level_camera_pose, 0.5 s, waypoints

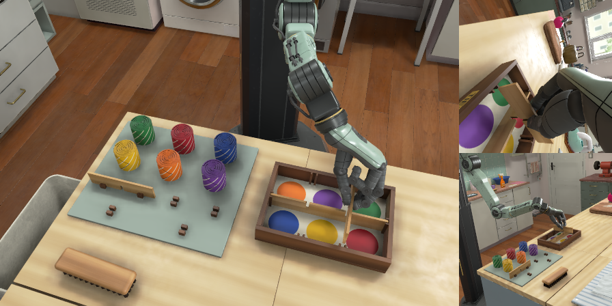R 235 709 470, -12 85 -51, 96 -3 -28, 0, tips 18 48 148, 29 66 150, 7 65 150, -14 51 68. Camera 801, -2 76 65, 100 3 0
R559677368488585449596497472000t500500500i500500500m500500500r500500500

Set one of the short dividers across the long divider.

R559680368489585449596497473000t503534484i497483492m500483491
